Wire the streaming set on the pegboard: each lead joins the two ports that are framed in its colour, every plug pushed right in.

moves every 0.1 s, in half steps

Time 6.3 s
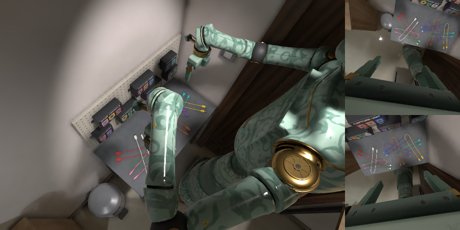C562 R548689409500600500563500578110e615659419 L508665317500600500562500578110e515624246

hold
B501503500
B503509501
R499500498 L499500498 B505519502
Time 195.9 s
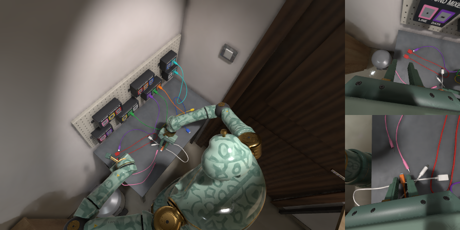C562 R520820356474587457414500551021e601750393 L455779321462587533565500576030e441712242

R500522500
R500518500
R500512500
R500508500
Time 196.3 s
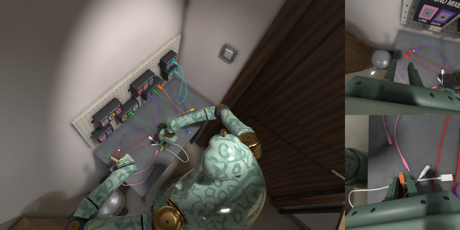C562 R520824356474587457414500551021e601752392 L455779321462587533565500576030e441712242

hold
hold
R502504501501500498478
hold
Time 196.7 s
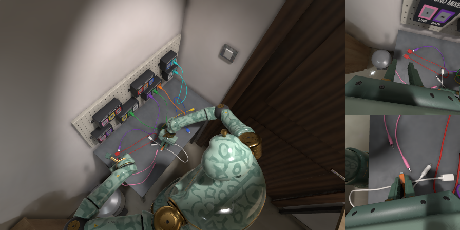C562 R520824355475587457414500551012e601752392 L455779321462587533565500576030e441712243

hold
hold
hold
hold
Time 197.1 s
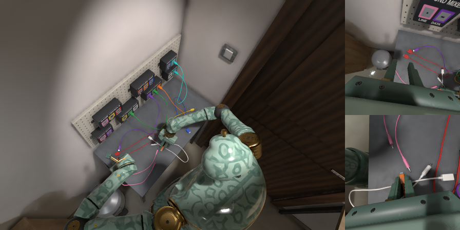C562 R520824356475587457414500551012e601752392 L455779321462587533565500576030e441712243

R497460503500506500500
R495414509500512500500
R494388515500526500500
R494380521500542500500
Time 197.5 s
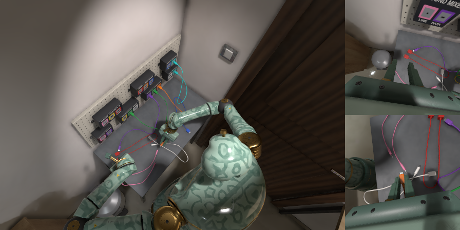C562 R519805358468587462423500564012e604745397 L455779321462587533565500576030e441712242

R492380529498552499500
R488380538498558499500
R485382546500562500500
R486388550500566500500
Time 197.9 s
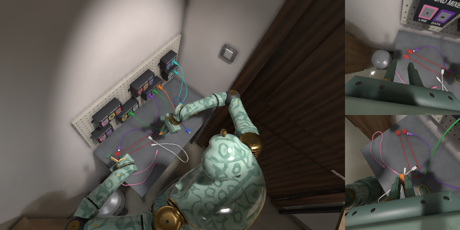C562 R516779368454587480459499591012e609730402 L455779321462587533565500576030e441712242

R487392556500568500500
R486396560498566499500
R484400568498568499500
R482404574500568500500
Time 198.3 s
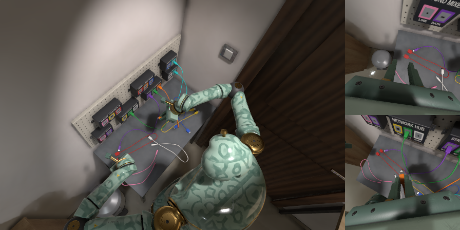C562 R513759380450587501503500600012e608715405 L455779321462587533565500576030e441712242

R480408582503566505500
R476416589507562512500
R470432593508554515500
R465450592508546515500
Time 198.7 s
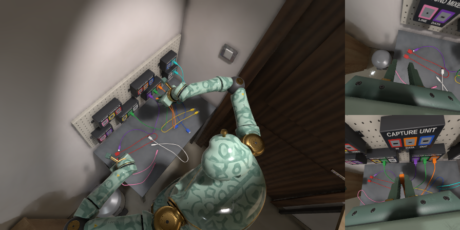C562 R507740402451582530551499586012e603703404 L455779321462587533565500576030e441712243

R459474580508534517500
R458496561508520515500
R474504534506508510500
hold
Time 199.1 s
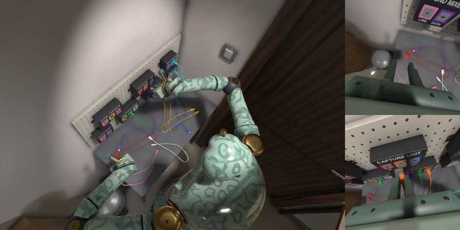C562 R500738413449576540562500578012e598704404 L455779321462587533565500576030e441712243

hold
hold
hold
hold
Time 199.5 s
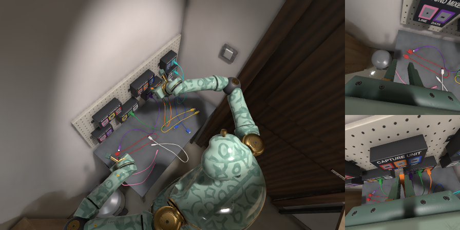C562 R500738413449576540562500578012e598704404 L455779321462587533565500576030e441712242

hold
hold
hold
hold
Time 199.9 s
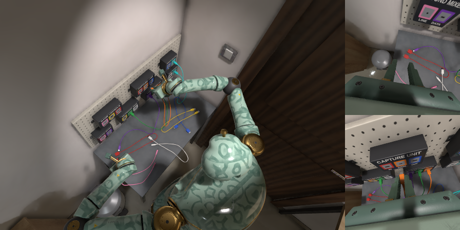C562 R500738413449576540562500578012e598704404 L455779321462587533565500576030e441712242

hold
hold
R492514506
R484528514
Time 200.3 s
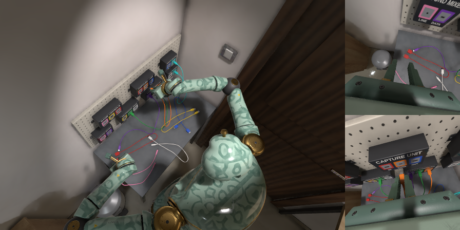C562 R498741414449576540562500579012e598705404 L455779321462587533565500576030e441712242

R481524518
R481514516
R484506512
R487500509
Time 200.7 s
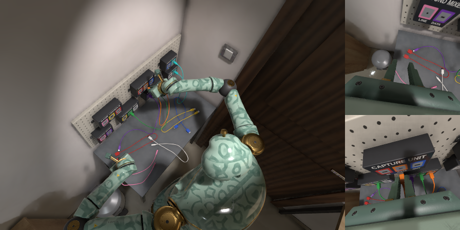C562 R494744417449576540562500579012e594708403 L455779321462587533565500576030e441712242

R492498508
R494498507
R495498505
R493498502
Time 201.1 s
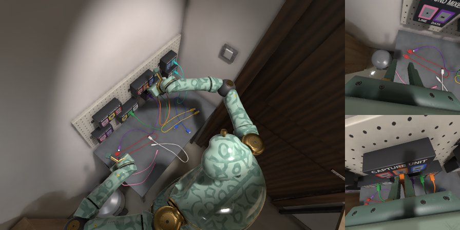C562 R493743419449576540562500578012e593708403 L455779321462587533565500576030e441712242

R493500504
R492500506
R492500506e494492498
R492500508e494492498
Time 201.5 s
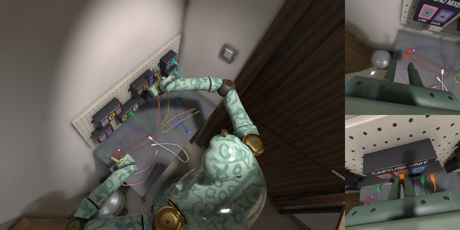C562 R492743419449576540562500579012e592707402 L455779321462587533565500576030e441712243

R492500508e494500498
hold
hold
hold
hold
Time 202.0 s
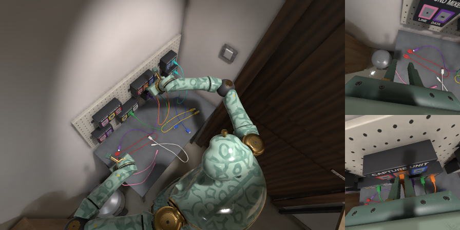C562 R492743419449576540562500579012e591707402 L455779321462587533565500576030e441712242

R492500506
R490502508
R487502509
R484502512
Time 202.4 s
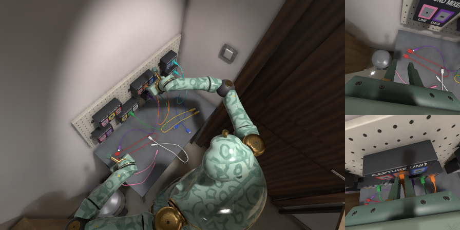C562 R492743420450577540562500578012e590707402 L455779321462587533565500576030e441712243

R484504512503500505500
R484504512506500508500
R484502512501500502500
R484502512497500497500
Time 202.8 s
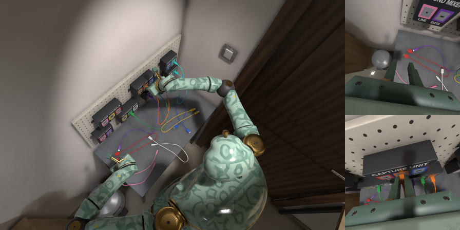C562 R492743420450577539562500578012e590707402 L456779321462586533565500576030e441712243

R484502512499500498500
hold
hold
R484504512503500505500
hold
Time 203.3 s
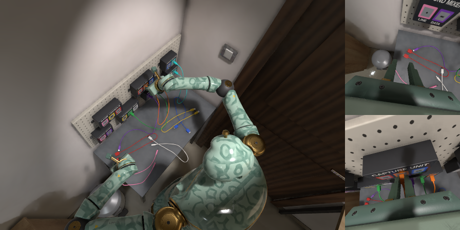C562 R492743420451578539562500578012e590707402 L455779321462586533565500576030e441712243

R482502514498498491500
R482500514496496484500
R482504514506502510500
R482508514517506538500
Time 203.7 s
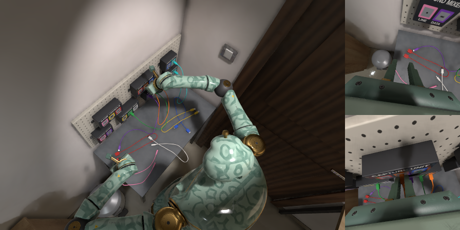C562 R492743420453580538562499578012e588706401 L455779321462586533565500576030e441712243

R484506514510502523500
R484502514497498495500
R482500512497500489500
hold
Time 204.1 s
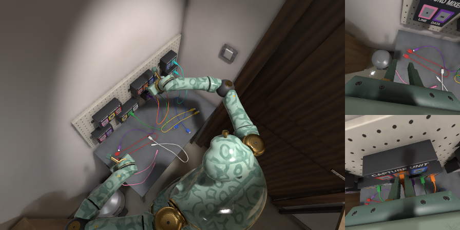C562 R491743420451578540563500578012e590707402 L455779321462586533565500576030e441712242

R482502512503498505500
hold
hold
hold
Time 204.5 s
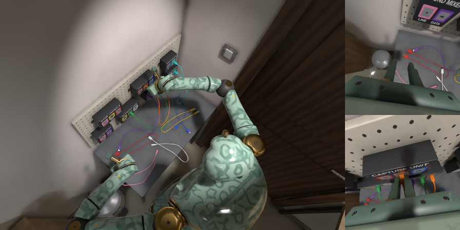C562 R491743420451578539562500578012e590707402 L455779321462586533565500576030e441712243

hold
hold
hold
hold
